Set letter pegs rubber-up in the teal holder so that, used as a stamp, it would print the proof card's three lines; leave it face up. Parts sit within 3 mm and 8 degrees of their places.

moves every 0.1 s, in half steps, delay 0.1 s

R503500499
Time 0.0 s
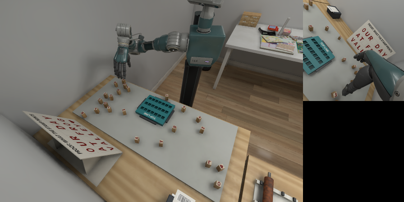C549 R461628423500600500477500403096t515488623i521606624m504606625r487607622l472604602e468634507

Rm500498500
Ri498500500m500481499r500489501l500498501
Ri496500500m500456485r500458494l502476507
Ri495500500m502445462r502437467l506446496
Rm502459456r503449447l507439468
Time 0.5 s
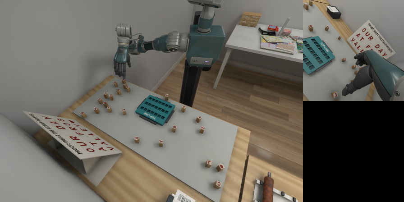C549 R461628423500600500477500403086t515488623i518605624m504572617r487577620l473589608e468634507

Ri498500500m502482469r502477457l505461455
Rl501488465
Rm500499494r500500496l500500486
Rm500500495r500500498l501500496
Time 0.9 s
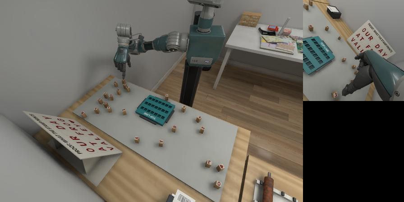C549 R461628423500600500477500403071t515488623i516605624m506543579r490540571l478538564e468634507

R502494501r500500498l501500498
R502482501r500500498l501500498e502486501
R503466499r500500498e503470502
R503454499r500500498e503454502
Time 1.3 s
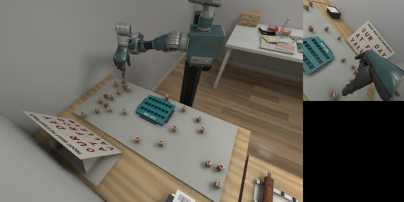C549 R461626423500600500477500403072t515488623i515605624m506544574r490540569l479538561e467633506

R503444499l500501499e500450500
R503440499e497448498
R503444499r500501499e497452498
R502454501l500500499e500458500
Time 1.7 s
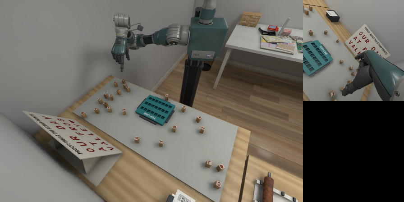C549 R461614423500600500477500403072t515488623i515605624m506544574r490540567l479539560e467622506

R502460501e503462502
R503456499e503460502
R503454499e503456502
R503462499e506458506
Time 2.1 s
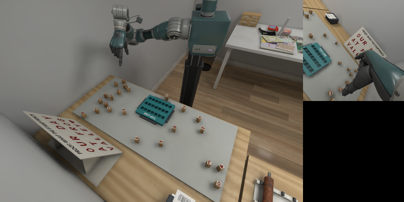C549 R461605423500600500477500403072t515488623i515605624m506544574r490540566l479539559e467613506

R504476501e508472510
hold
hold
hold
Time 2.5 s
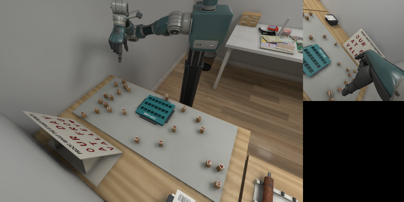C549 R461601423500600500477500403072t515488623i515605624m506544574r490540566l479539559e468607507

hold
hold
hold
R502498501e500518486
Re498532470
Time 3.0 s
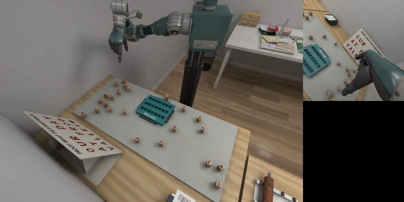C549 R461601423500600500477500403072t515488623i515605624m506544574r490540566l479539559e468607507

Re499536466
Re498532467
Re499532466
Re500532464
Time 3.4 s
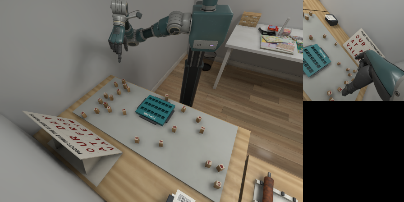C549 R461601423500600500477500403072t515488623i515605624m506544574r490540566l479539559e467613500

Re500530460
Re501530458
Re502528461
hold
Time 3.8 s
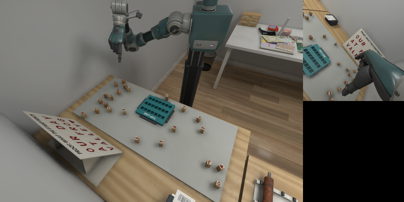C549 R461601423500600500477500403072t515488623i515605624m506544574r490540566l479539559e467619492

R502498501
hold
hold
hold
hold
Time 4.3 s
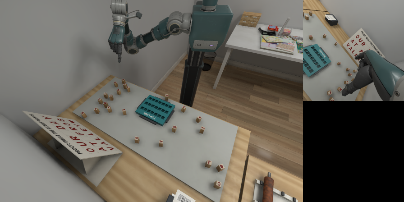C549 R461601423501600500477500403072t515488623i515605624m506544574r490540566l479539559e467621489

B499498493
B497494478
B495489459
B493485444
B492482434
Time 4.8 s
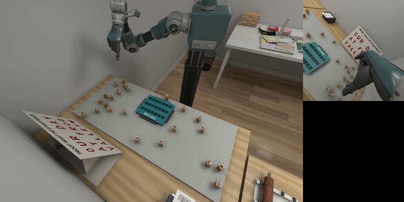C549 R457601431500600501472501404072t515488623i515606624m506544574r490540566l479539559e466621497

B491481431
R506498499 B492482433
B493485442
B495489455
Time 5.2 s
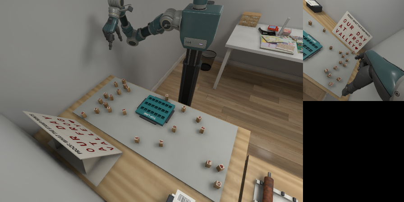C549 R444601461501600500454500411072t515488623i515605624m506544574r490540566l479539559e466621524

B497493473
hold
hold
hold
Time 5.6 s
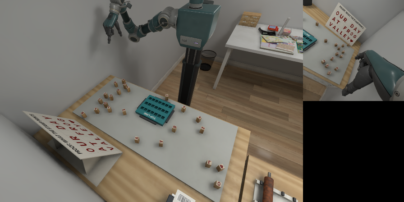C549 R441601476500600500446500416072t515488623i515605624m506544574r490540566l479539559e468621537

hold
hold
hold
hold
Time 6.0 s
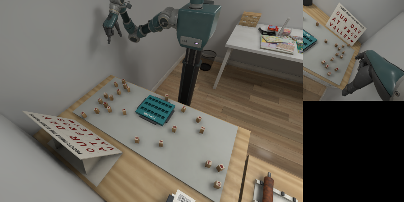C549 R441601475501600500447500415072t515488623i515605624m506544574r490540566l479539559e468621536

hold
R504510498t500502500i500499500
R502524497t500507502i500493502e521514516
R502546494500498500500t500512501i500489501e539518532
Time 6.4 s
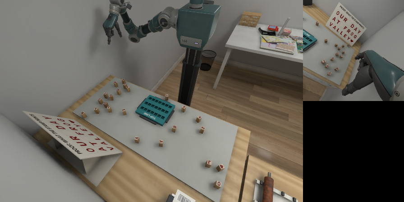C549 R441603475501600500447500415069t515489623i516604624m506544574r490540566l479539559e469622536

R503566492t500515501i500485501e553518544
R503584488500496500500i500488500e564520552
R503598485499494502500t500510500i500488500e567528539
R501608484t500511500i500488500e568542523
